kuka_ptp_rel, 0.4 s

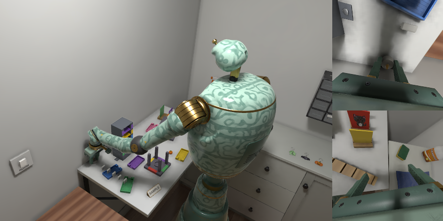R joints -14 25 0 128 35 -94 7, 370 -340 139, 56 -16 -82, 44 -78 45, 110. L joints 33 22 7 47 40 -85 22, 505 479 21, 18 6 -98, -30 95 1, 32. Torso joints 500. Base. Camera -544 882 1082, 63 -56 -54, -63 -77 7

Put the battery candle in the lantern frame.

R: PTP_REL {A1 -0.05, A2 0.01, A3 0.02, A4 0.04, A5 0.00, A6 0.02, A7 0.00}
L: PTP_REL {A1 -1.60, A2 -0.11, A3 1.16, A4 4.59, A5 1.12, A6 -3.97, A7 1.91}
L: GRIP(28.0)
